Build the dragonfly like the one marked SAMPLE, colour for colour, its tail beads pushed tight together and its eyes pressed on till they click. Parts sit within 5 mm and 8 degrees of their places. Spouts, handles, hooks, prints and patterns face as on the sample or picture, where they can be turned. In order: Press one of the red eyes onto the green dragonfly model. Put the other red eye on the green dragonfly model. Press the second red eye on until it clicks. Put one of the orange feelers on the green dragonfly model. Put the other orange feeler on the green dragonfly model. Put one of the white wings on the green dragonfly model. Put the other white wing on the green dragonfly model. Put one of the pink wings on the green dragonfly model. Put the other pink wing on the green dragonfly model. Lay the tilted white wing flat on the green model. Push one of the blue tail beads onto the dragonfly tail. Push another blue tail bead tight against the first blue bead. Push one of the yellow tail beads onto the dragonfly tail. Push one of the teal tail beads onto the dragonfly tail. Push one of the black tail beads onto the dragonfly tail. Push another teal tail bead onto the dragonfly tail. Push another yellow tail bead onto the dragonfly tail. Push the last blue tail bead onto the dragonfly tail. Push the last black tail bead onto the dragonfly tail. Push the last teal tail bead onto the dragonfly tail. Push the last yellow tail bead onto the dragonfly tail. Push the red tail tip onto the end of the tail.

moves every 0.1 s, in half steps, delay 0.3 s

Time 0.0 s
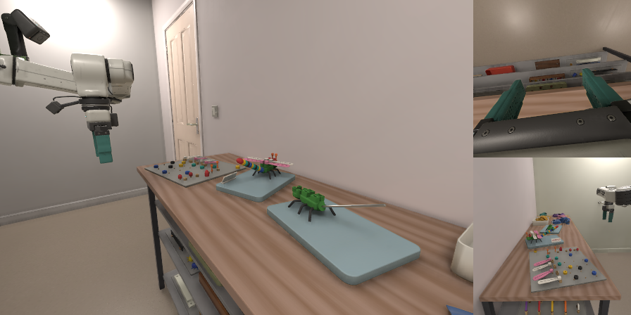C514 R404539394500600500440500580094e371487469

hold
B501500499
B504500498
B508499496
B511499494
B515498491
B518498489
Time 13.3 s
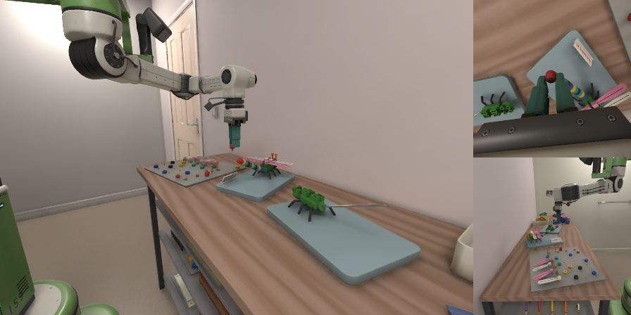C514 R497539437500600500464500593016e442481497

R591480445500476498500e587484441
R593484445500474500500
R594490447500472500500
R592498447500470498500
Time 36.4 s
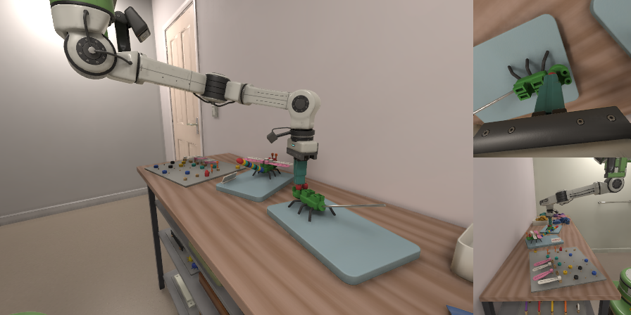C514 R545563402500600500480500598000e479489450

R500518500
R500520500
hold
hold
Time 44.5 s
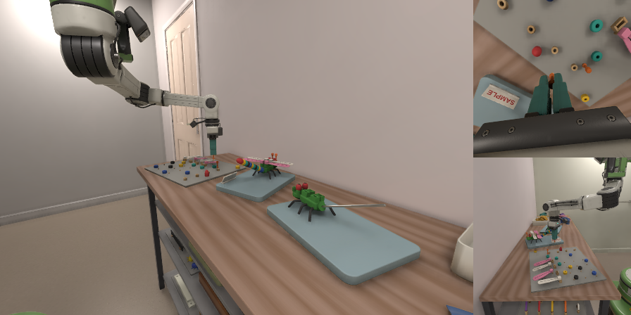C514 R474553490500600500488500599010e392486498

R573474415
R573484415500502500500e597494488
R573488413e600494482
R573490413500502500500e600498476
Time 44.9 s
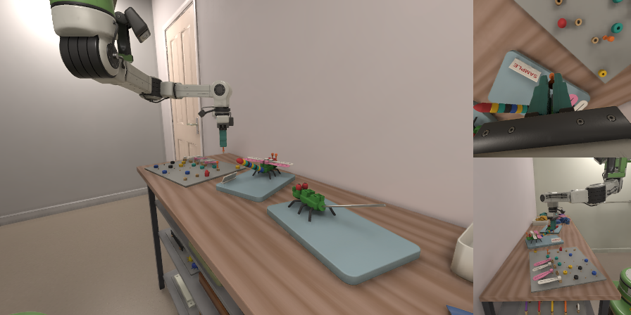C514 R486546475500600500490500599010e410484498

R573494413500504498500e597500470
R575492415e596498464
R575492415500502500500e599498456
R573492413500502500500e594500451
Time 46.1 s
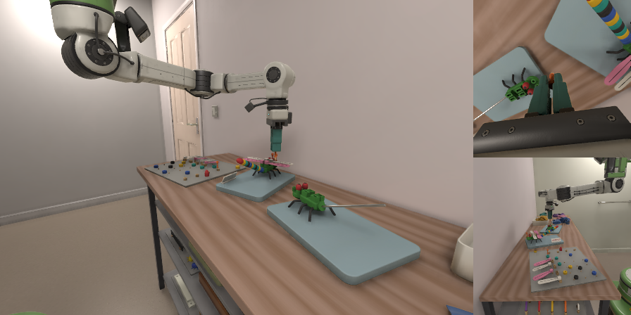C514 R534542418500600500495500600010e470482466

R512546486
R502524498
R500508500
hold
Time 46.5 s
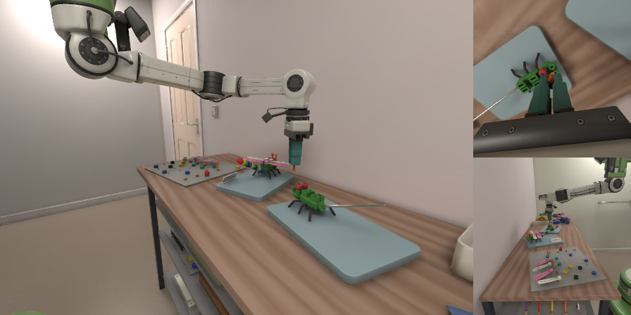C514 R543551408500600500496500600010e476487456

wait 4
R498498502
hold
hold
hold
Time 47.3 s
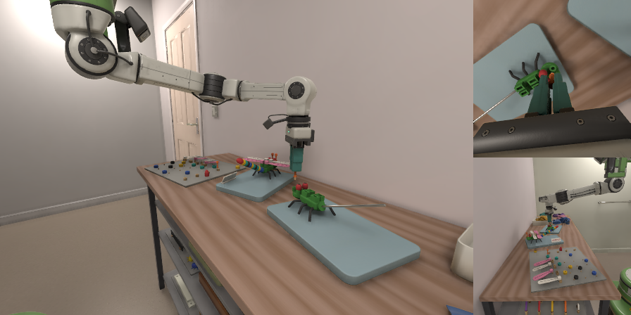C514 R543553408500600500496500600010e476487456

R502510500
R502520500502502498500
R502524500
R500522500
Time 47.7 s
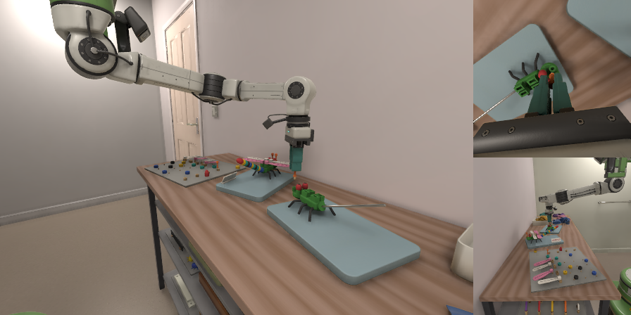C514 R543553408500600500496500600010e476488456

R500518500
R500512498
R500508500
R500510500
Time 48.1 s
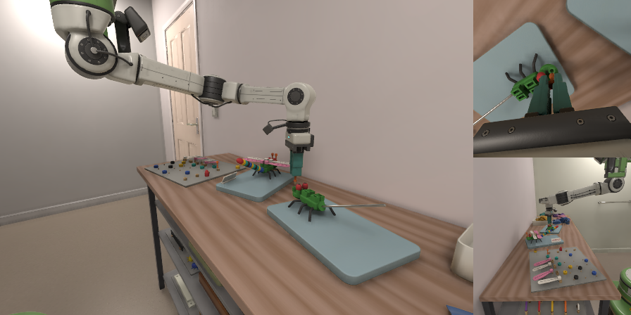C514 R543558408501600501497499600010e476490455

R500510500
R500512500
R500514500
R500514500
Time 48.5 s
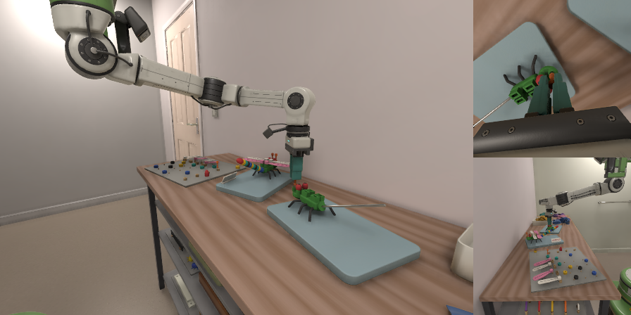C514 R543561408501600501497499600010e476492455

R500510500
hold
hold
R500504500
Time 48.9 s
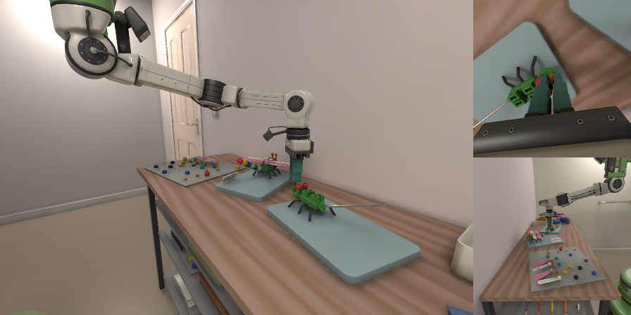C514 R543562408501600501497499600010e476492454

R500500500500500500510e502494500
R500500500500500500505
hold
hold
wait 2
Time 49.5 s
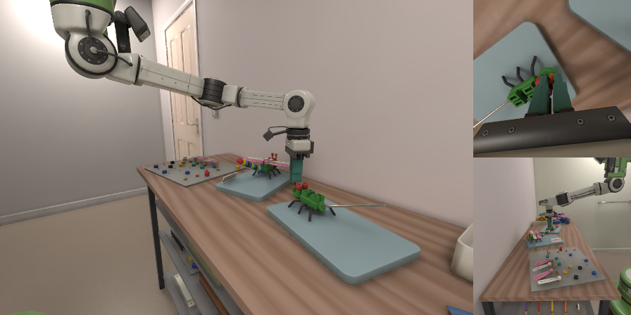C514 R543562408500600501497499600010e476492454

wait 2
R498478500
R496456503500500500507
R487436520
R473430540e476462548
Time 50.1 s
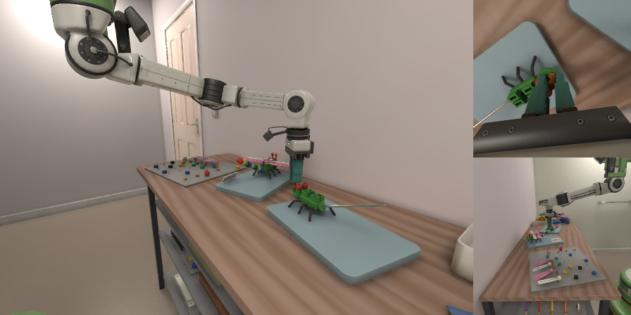C514 R543562408501600501497499600015e476491455

R457446567500498500500e457470567
R443474585e440488575
R436496594500496502500e430500574
R436506594e425504569
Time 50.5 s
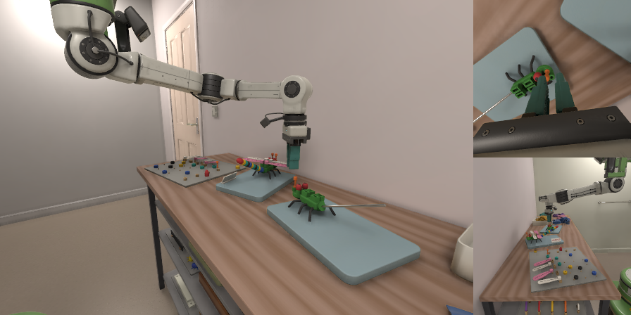C514 R539548414501600501497499600018e471484464

R438512591e422504563
R438512593498498500500
R438510593
R436510594500498502500
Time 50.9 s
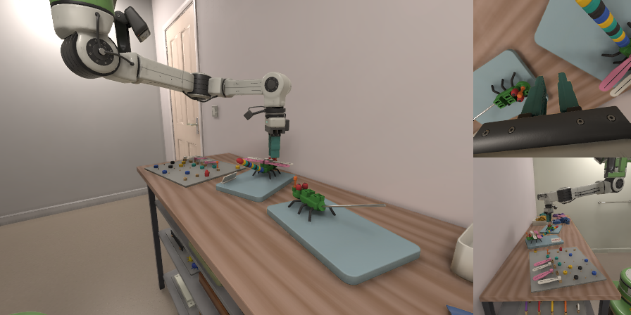C514 R526548434501600501495499600022e455485480

R436512594500498502500e419500540
R436512594e416496536
R438512593500498500500e417498530
R438512591500496500500e420504523
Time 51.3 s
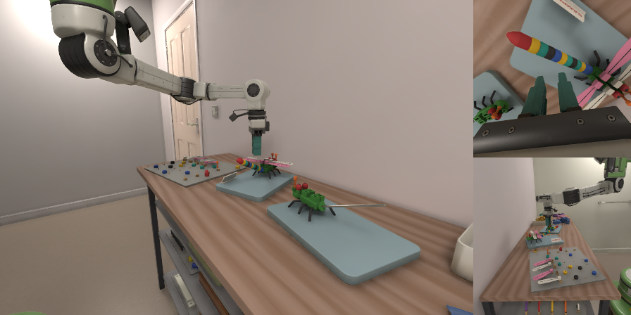C514 R513550454500600500494500600022e436486491

R438512593e420502519
R436510594e423500515
R438510593500498500500e425500510
R438512593e432500507
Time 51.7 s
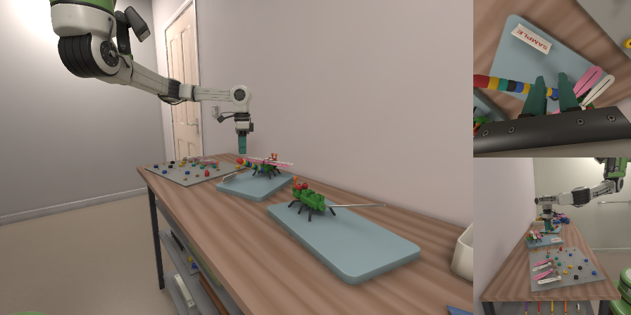C514 R498554477500600500492500600022e418487496

R438512593500498502500e438500505
R438512591e444500502
R441518587502496500500e449504499
R448528578e461508497
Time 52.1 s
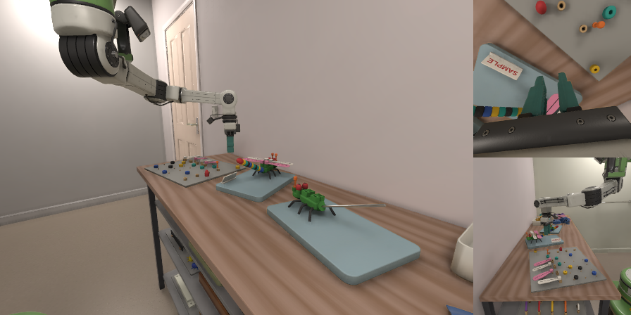C514 R486556495500600500491500600022e403487498

R465534551500498500500
R481532525
R493520509
R498506502
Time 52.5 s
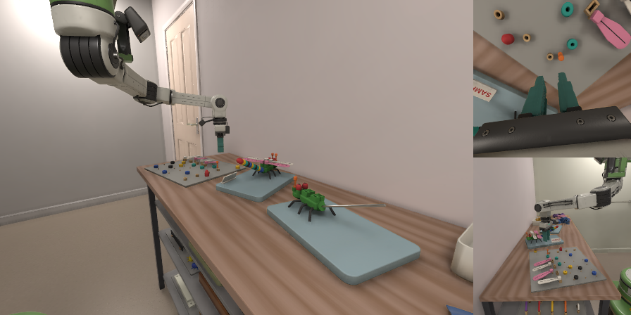C514 R475561513500600500489500599022e394489498

hold
hold
hold
R500500500
